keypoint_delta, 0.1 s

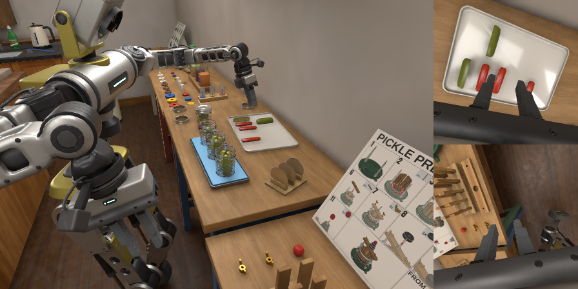R -125 352 303, 29 96 -4, -94 28 -20, 28. L 134 430 1086, 28 96 -7, 27 -14 -95, 36. Base. Camera 1413, -2 50 87, 100 3 0

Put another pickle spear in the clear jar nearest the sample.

R500500500 L511542513515501528523486531 B500500500
